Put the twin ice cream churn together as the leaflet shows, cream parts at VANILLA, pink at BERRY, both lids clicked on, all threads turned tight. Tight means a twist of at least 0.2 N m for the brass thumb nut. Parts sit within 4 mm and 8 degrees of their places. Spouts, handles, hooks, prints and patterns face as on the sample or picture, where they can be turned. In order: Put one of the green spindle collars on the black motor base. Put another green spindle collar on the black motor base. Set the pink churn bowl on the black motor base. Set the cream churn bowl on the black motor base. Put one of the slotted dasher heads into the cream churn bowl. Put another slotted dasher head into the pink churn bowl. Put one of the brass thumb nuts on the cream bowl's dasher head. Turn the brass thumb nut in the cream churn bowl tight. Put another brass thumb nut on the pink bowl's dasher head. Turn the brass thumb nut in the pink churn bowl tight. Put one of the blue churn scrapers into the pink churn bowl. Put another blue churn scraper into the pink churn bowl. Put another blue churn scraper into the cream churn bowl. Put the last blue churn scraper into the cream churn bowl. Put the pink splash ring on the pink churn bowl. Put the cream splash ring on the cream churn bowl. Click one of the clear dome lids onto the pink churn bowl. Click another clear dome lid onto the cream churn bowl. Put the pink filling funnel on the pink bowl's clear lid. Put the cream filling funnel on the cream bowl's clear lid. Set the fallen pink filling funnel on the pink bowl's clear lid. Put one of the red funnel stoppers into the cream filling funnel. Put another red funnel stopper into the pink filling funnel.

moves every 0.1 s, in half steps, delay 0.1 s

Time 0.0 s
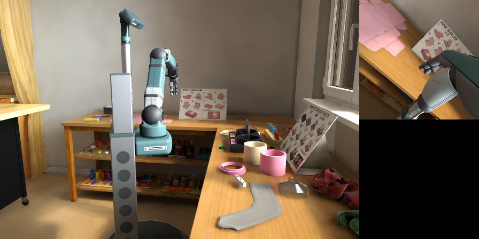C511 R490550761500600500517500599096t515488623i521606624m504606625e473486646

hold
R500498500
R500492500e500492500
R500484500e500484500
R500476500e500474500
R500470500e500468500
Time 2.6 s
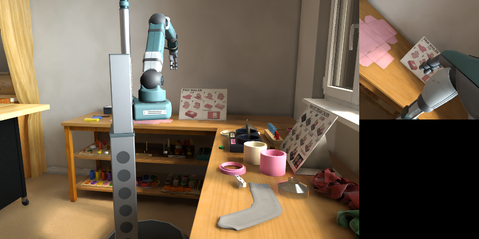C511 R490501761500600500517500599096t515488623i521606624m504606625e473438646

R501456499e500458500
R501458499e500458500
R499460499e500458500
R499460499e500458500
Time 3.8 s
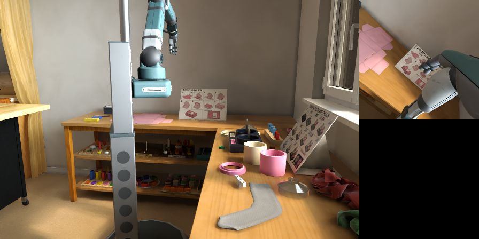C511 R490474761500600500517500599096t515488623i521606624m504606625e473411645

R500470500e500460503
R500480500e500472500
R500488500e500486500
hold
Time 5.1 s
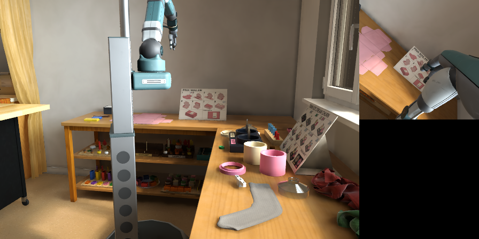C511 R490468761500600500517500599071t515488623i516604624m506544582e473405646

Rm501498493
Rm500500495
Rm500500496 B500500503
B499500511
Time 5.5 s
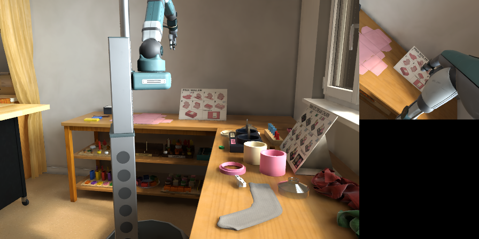C511 R490468761500600500517500599072t515488623i516605624m506544575e473405646

B497500522
R497498500 B495500533
R496498499 B494500544
B493500553
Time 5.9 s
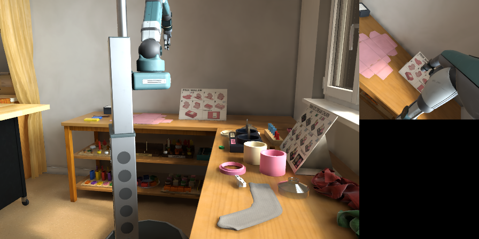C511 R473468764500600500508500600072t515488623i516605624m506543574e468405647

R499498499 B492500561
B490499567
B490499573
R499500499 B489499577
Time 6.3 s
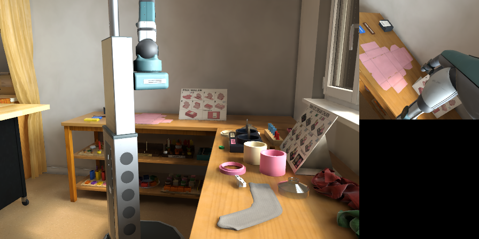C511 R438468764500600500488500599072t515488623i516605624m506543574e455405648

R500500500 B489499579
B489499580
B489499580
B489499578
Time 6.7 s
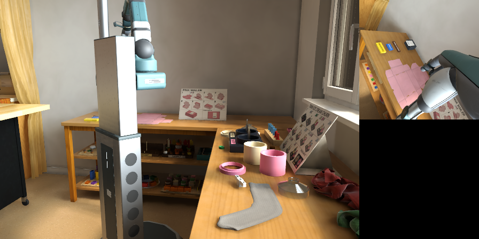C511 R395468754500600500465500594072t515488623i516605624m506543574e440405646

B490499574
B491499569
B491499562
B492499554
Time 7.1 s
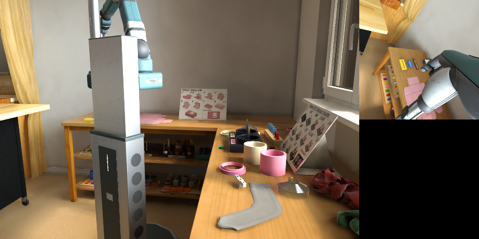C511 R362468738500600500446500584072t515488623i516605624m506543574e427405642

R501500499 B494500546
R503500500 B495500536
B497500526
R501498501 B498500515
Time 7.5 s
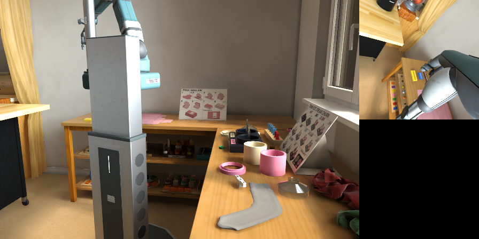C511 R345468727500600500437500578072t515488623i516605624m506543574e421405638

R501498501 B501500505
B506500499
B515500498
R503502503 B525500498
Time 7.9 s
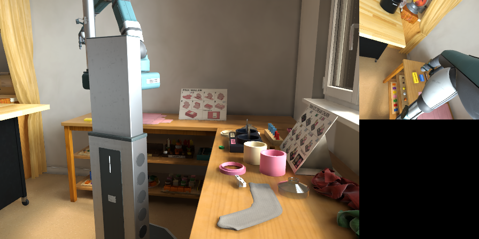C511 R345468728500600500437500577072t515488623i516605624m506543574e422405640

B535500497
B543500496
B549500496
B555500495
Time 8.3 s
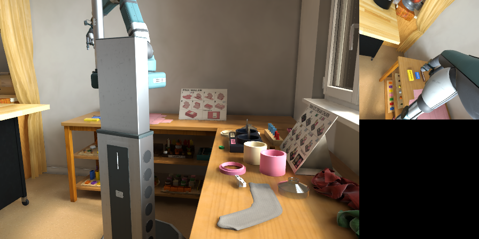C511 R356468745500600500437500578072t515488623i516605624m506543574e431405656

B561499494
B565499493
B568499494
B570500495
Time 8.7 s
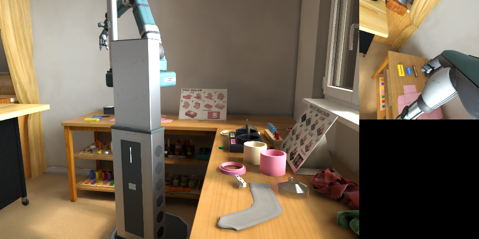C511 R373468770500600500439500579072t515488623i516605624m506543574e446405680

B571500495
B570500493
B567499492
B564499493
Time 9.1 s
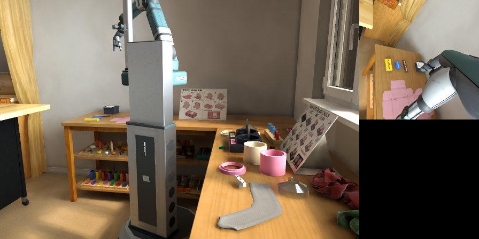C511 R391468798500600500441500580072t515488623i516605624m506543574e463405705

B560500495
B555500497
B548500495
B540500495
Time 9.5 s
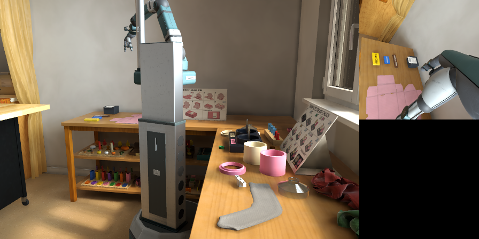C511 R406468819500600500442500581072t515488623i516605624m506543574e476405726

B532500496
R498498496 B524500498
B514500498
hold
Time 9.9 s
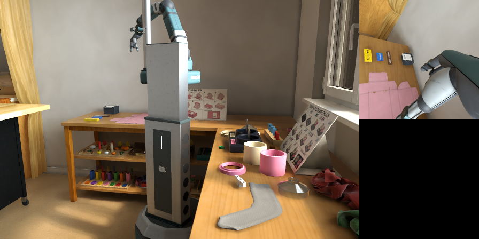C511 R413468829500600500442500582072t515488623i516605624m506543574e483405735

hold
hold
hold
hold
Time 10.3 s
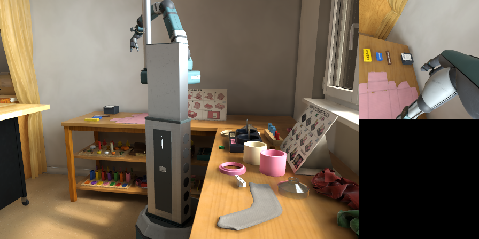C511 R413468828500600500442500582072t515488623i516605624m506543574e483405735

hold
hold
R525508511500506500500t500507501i499494501
R552516526499512501500t500512501i499489501
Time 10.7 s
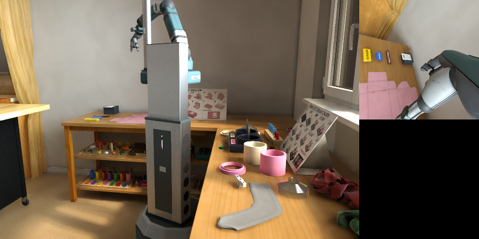C511 R414469829500600500444500583070t515489623i516604624m506543574e483405735

R568520529500516503500t500513501i500487501
R575522530500518503500t500513500i500487500
R587526532499520501500t500512500i500487500
R597528536499522501500t500513500i500487500
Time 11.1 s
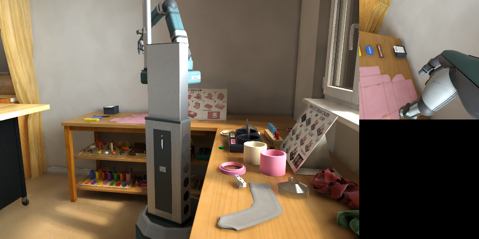C511 R430474836498600499455500589045t515505624i515587625m506543574e488404735

R604530534500524503500t500508500i500493500
R608530530500524503500t501525497i502476497m500500498
R609530526500524503500t500503500i500498500m500500501
R609528523500524503500t501519496i502481496m500500499
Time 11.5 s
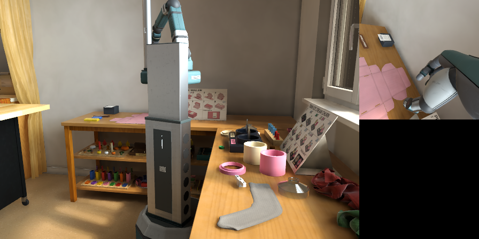C511 R451480842496600500472499596017t516524623i516568624m506543573e493403736

R610528518501524501500t499491501i499510501m500500501
R611530514501524501500
R612530510500524503500
R612530504500524503500
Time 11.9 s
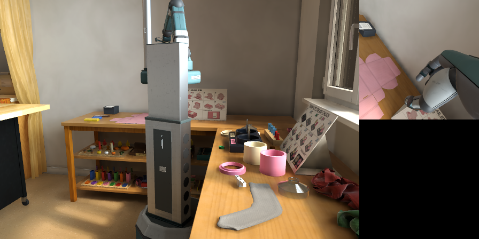C511 R474487846494600501490498599028t515517624i515577625m506543574e499402736

R612530501500524503500
R612530496500526503500
R611530490500526503500
R611530487501524501500
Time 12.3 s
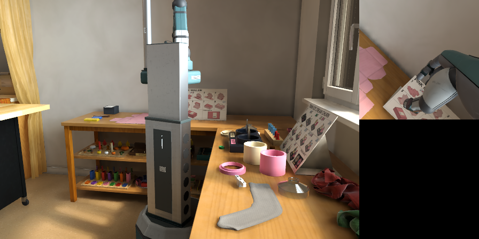C511 R496493845491600502509498600030t515515624i515578625m506543574e504402736

R610528483501524501500
R611528479501526501500
R610530473501526501500
R607530468501526501500
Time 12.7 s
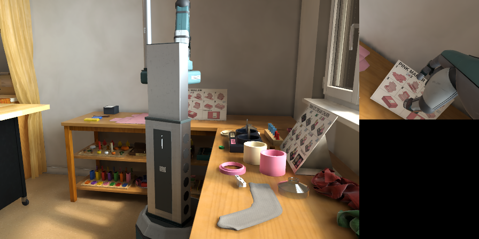C511 R519499841490599505527497596030t515515624i515578625m506543574e509402735

R604530465501526501500
R604530462501526501500
R604530456501526501500
R601530451501528501500
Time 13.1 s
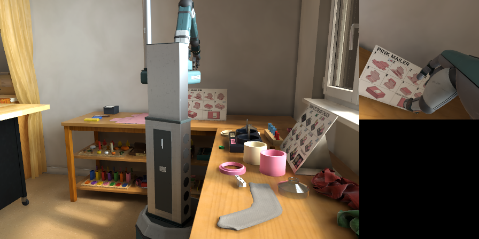C511 R540506834490599509545497589030t515515624i515578625m506543574e515402734

R599530447503528503500
R596532444501528501500
R593532439501526501500
R592532434501528501500
